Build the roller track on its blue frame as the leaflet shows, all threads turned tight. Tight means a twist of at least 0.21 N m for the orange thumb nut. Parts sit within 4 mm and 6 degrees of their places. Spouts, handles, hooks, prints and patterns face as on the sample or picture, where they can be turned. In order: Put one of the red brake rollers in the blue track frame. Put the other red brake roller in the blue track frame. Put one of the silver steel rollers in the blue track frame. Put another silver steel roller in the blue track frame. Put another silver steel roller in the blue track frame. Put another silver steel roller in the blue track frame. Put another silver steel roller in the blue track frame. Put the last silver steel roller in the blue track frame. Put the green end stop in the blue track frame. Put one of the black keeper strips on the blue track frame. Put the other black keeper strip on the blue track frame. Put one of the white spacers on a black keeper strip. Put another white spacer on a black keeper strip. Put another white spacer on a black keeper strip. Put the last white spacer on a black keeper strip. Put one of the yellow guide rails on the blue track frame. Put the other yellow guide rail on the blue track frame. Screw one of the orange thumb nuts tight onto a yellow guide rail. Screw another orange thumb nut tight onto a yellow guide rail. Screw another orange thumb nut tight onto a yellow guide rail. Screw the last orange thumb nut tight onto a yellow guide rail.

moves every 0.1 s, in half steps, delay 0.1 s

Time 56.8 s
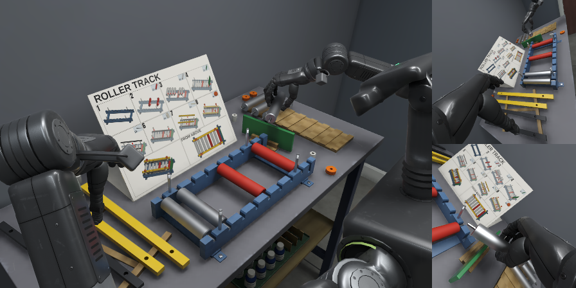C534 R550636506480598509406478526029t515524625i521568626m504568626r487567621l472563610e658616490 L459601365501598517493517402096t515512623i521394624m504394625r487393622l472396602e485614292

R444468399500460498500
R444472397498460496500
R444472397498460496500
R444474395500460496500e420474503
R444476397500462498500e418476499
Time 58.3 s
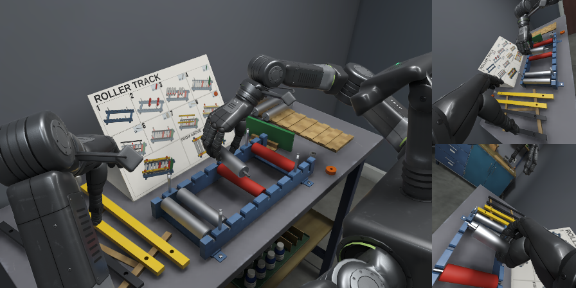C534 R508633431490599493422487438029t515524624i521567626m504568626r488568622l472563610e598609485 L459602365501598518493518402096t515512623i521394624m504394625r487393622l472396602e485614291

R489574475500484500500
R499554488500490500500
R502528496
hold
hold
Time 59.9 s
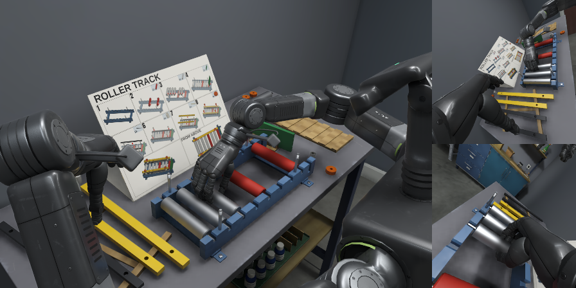C534 R504658424492599491432488428029t515524624i521568626m504568626r488567622l472563610e591622483 L459601365501598518493518402096t515512623i521394624m504394625r487393622l472396602e485614291

Rt500499500m500502500r500502500l500502500
Rt500499500i500502500m500503500r500502500l500503500
Rt500498500i500503500m500504500r500503500l500503500
Rt500497500i500503500m500506501r500503500l500503500
Rm500506501
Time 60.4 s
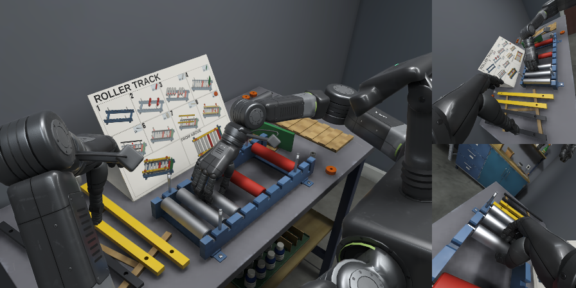C534 R504658424491599491432488428034t515521625i521571626m504568625r488570622l472566610e591622483 L459601365501598518493518402096t515512623i521394624m504394625r487393622l472396602e485614292

Rt500499500i500501500m500507501
R502500498m500507501
R502498498m500507501
R502494498m500507501
R502490498r500501500l500501500
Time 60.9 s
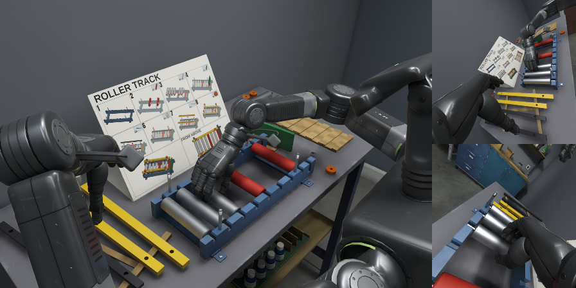C534 R504658424491599491432487428038t515519625i521572626m504572625r488572622l472568610e592622483 L459602365501598518493518402096t515512623i521394624m504394625r487393622l472396602e485614292

R504470500500502498500i500502500m500505501r500502500l500506500
R504442502500506500500l500509500
R511416517500514502500t500501500i500501500m500499500
R522406539500522502500m500496500l500503499e537444512
R534414566500528502500m500496499e559448521
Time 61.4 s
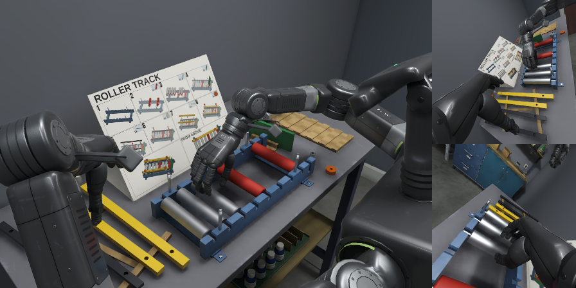C534 R505646426491599492428488432041t515520625i521574626m504577626r487574622l472576610e594614484 L459602365501598518494518402096t515512623i521394624m504394625r487393622l472396602e485614292

R541430585500530504500e573462526
R546452597500532504500e580480529
R550466603500534504500m500499500e585490527
R552480607500536502500e585494523
R554490609500536502500e585500519
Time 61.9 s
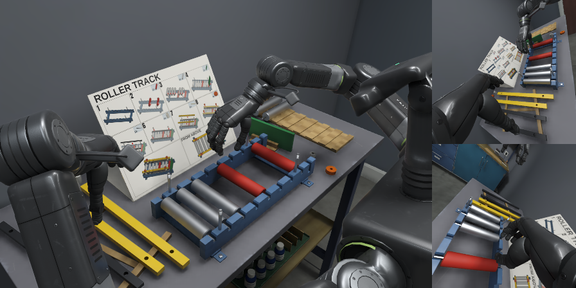C534 R513633445486599494414485451039t515520625i521574626m504574625r487574622l472576609e610609489 L459601365501598518493518402096t515512623i521394624m504394625r487393622l472396602e485614292

R552496607500538504500
R552500609502540504500
R552506607502540504500
R552510609500540504500
R552512607500540504500e572510500
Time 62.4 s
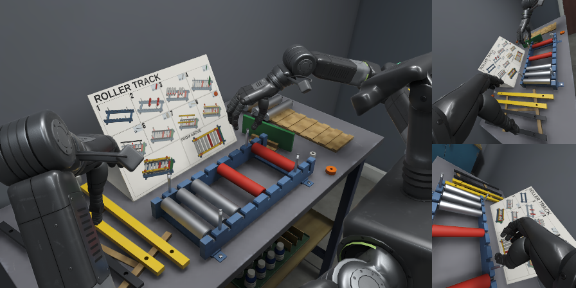C534 R525633471482598499403482481039t515520625i521574626m504573625r487574622l472576609e631611493 L459601365501598518493518402096t515512623i521394624m504394625r487393622l472396602e485614291

R552514607500540504500e566506496
R552514607502540504500
R552516607502540504500
R552520605502538502500
R550520605500538502500
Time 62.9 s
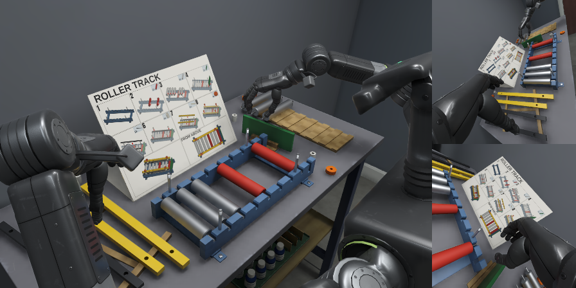C534 R538636497479598505403479514039t515520625i521574626m504573625r487574622l472576609e647614492 L459601365501598518493518402096t515512623i521394624m504394625r487393622l472396602e485614291

R550520607500538504500
R550520607500538504500
R550522605502536504500
R550524605502536504500e520504495
R550528605502534504500
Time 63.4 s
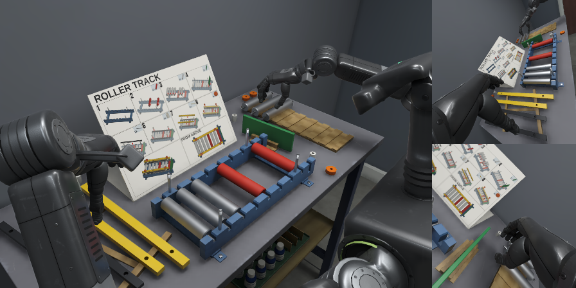C534 R549642523480597512413477543039t515520625i521574626m504573625r487574622l472576609e655618491 L459601365501598518493518402096t515512623i521394624m504394625r487393622l472396602e485614291

R550530603500532504500
R545536595500530502500
R541540587500526502500
R530540564502518500500
R520532539502510502500
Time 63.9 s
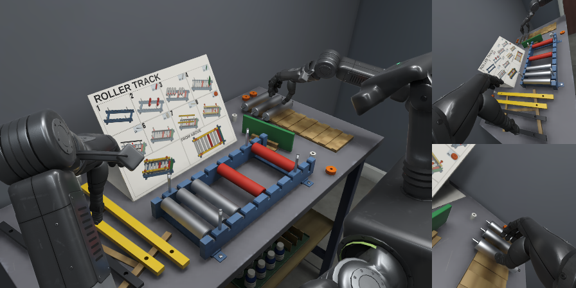C534 R561651549481597517428475565039t515520625i521574626m504573625r487574622l472576609e658621490 L459601365501598518493518402096t515512623i521394624m504394625r487393622l472396602e485614291

R509520515
R506508504
hold
hold
hold
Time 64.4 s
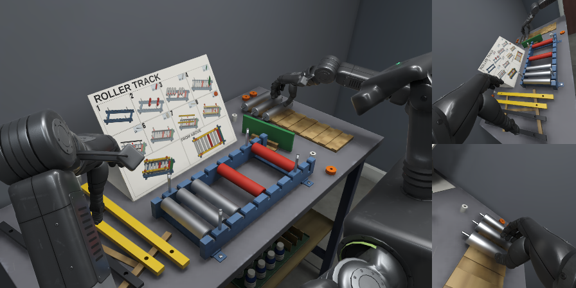C534 R563655553481596518430474567039t515520625i521574626m504573625r487574622l472576609e658622490 L459601365501598517493518402096t515512623i521394624m504394625r487393622l472396602e485614291

hold
hold
R498496498
hold
R498496498
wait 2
R502500498
R502504498
R502510498
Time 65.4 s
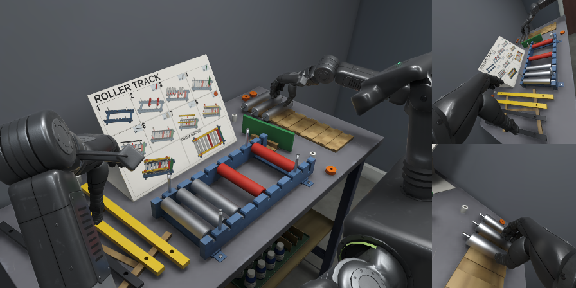C534 R562655553481596518430474567039t515520625i521574626m504573625r487574622l472576609e658622490 L459601365501598517493518402096t515512623i521394624m504394625r487393622l472396602e485614291

R502520498
R502530498
R502534498
R502530498
R502520498
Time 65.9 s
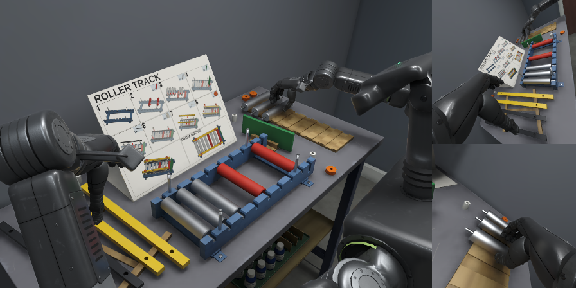C534 R562661552481597518430474567039t515520625i521574626m504573625r487574622l472576609e658624490 L459601365501598517493518402096t515512623i521394624m504394625r487393622l472396602e485614291

R500514498500502498500t500503500i500495500m500497500r500497500l500496500
Rt500505500i500493500m500495500r500495500l500494500
R498502496500500500500t500505500i500493500m500495500r500495500l500494500
Rt501505500m500495500r500495500l500495500
R502500500t501505499i500495499m500499500r500493500l500494500
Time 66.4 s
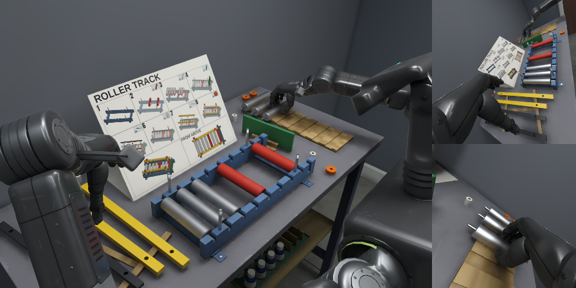C534 R562664552482597518431474567032t514523625i521569626m504570626r487570622l472570609e658625490 L459601365501598518493518402096t515512623i521394624m504394625r487393622l472396602e485614291

Rt502513497i499491498m500498499r500495499
Rt502521494i499488496m500495498
Rt502522494i499487496m500495498
Rt502523494i500486496m500494498l501499500
hold
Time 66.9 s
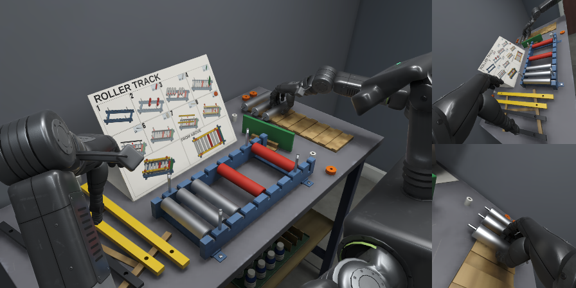C534 R562664552481597518430474567029t515524624i521568626m504569625r487568622l472565609e658625490 L459602365501598517493518402096t515512623i521394624m504394625r487393622l472396602e485614291

R502496498
R502488498
R500470494500498500500e500486500
R497442488500492500500e500478500
R488420467500484500500
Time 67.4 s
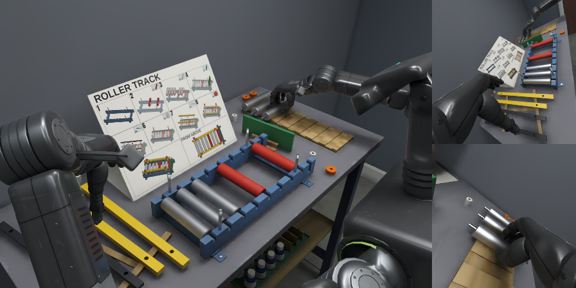C534 R562663552482597518430474567029t515524625i521568626m504568625r487567622l473564609e658624490 L459602366501598517493517402096t515512623i521394624m504394625r487393622l472396602e485614291

R478414439500476498500
R467420414500470496500
R462430402500466496500
R458442395500464496500
R456450393500462498500e484482503
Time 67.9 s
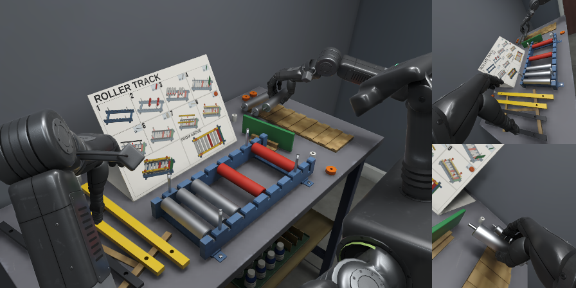C534 R556645537480597514418476552029t515524625i521568626m504568625r487567622l473564609e658619490 L459601365501598518493518402096t515512623i521394624m504394625r487393622l472396602e485614292

R456456391500460498500e482480503
R456458389500460496500
R456462389498460496500
R454464389498458496500t500523493
R456466389498456496500
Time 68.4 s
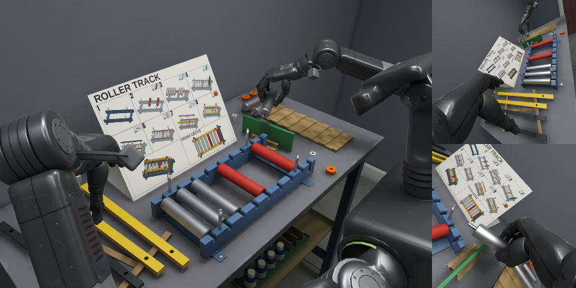C534 R545635511480598508405478522029t515524625i521568626m504568625r487567622l473564609e653615491 L459601365501598518493518402096t515512623i521394624m504394625r487393622l472396602e485614291

R457468387500456496500e450476505
R457470385500456496500
R455472387500458496500
R455478387498458496500
R453480387498458496500
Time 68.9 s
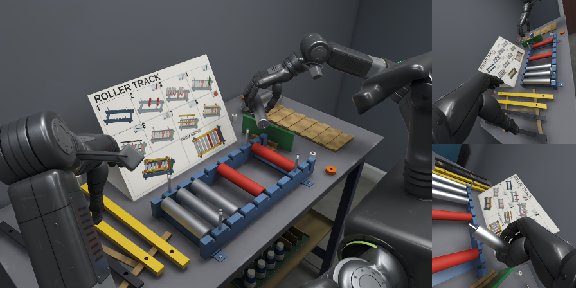C534 R534628484482598501402482487029t515524624i521568626m504568625r487567622l473564609e640610492 L459601365501598518493518402096t515512623i521394624m504394625r487393622l472396602e485614291

R455486387498458496500e422484495
R455492385500460498500e418484491
R457504385500462498500e417488487
R457514385500462498500
R460534393498464496500
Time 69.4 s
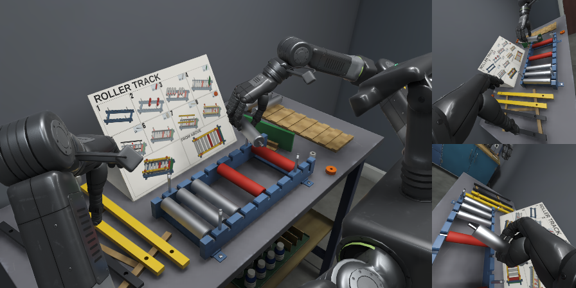C534 R522626456486599496412485455029t515524624i521568626m504568625r487567622l473564609e620607491 L459602365501598517494518402096t515512623i521394624m504394625r487393622l472396602e485614292

R464554404498466498500
R468574424498468498500e435536486
R479586447500472498500
R490580469500480498500
R499560486500488500500
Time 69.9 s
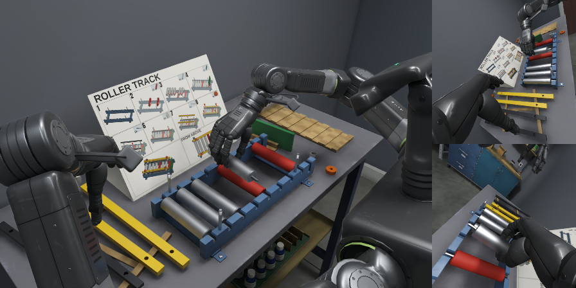C534 R513641435491599492427488432029t515524624i521568626m504568625r487567622l473564609e603613488 L458602365501598518494518402096t515512623i521394624m504394625r487393622l472396602e485614292

R502532496
hold
hold
R502498500
hold
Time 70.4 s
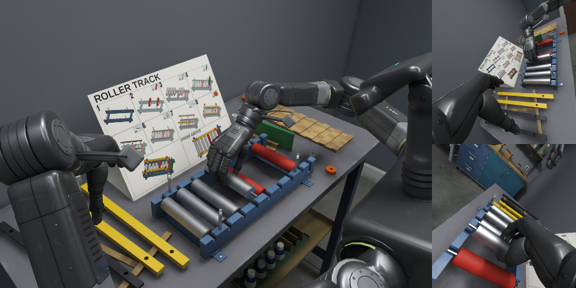C534 R513649433491599491431488429029t515524624i521568626m504568625r487567622l473564609e602618488 L459601365501598518493518402096t515512623i521394624m504394625r487393622l472396602e485614291

hold
hold
R504496500
R506496502t499522493
hold
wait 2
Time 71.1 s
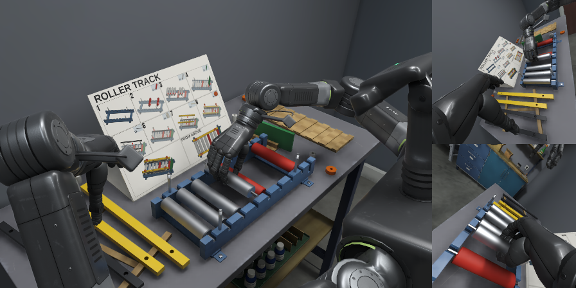C534 R513650433491599491431488429029t514524624i521567626m504568625r487567622l473564609e602618488 L459602365501598518493518402096t515512623i521394624m504394625r487393622l472396602e485614291

R502502498
R502510496
R502520496
R502526496500498500500
R502528498
R504528498
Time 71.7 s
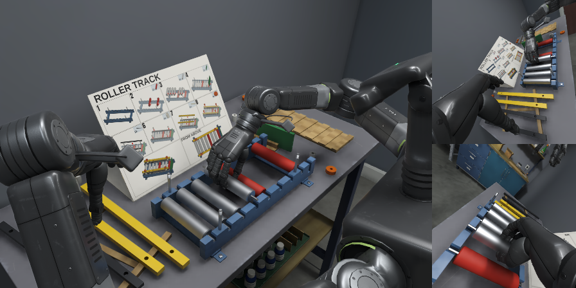C534 R513653433492599491431488428029t514524624i521567626m504568625r487567622l473564609e602620488 L459602365501598518493518402096t515512623i521394624m504394625r487393622l472396602e485614291

R504520500e502506502
R504514500t501517496i499490498m500496499r501497499
R502504500t500506499i500497499m500499500r500499500
Rt500499500i500501500m500501500r500501500
Rt500499500m500502500r500502500l500502500
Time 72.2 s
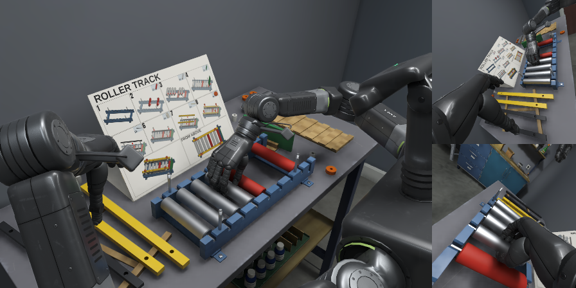C534 R513658433491599491432487428029t514524624i521568626m504568625r488568622l473564609e602622488 L459601365501598518493518402096t515512623i521394624m504394625r487393622l472396602e485614292

R502500500t500498500i500502500m500503500r500502500l500503500
Rt500498500i500502500m500504500r500503500l500504500
Rt500496500i500503500m500505501r500503500l500503500
Rt499495500m500506501l500502500
Rm500506501
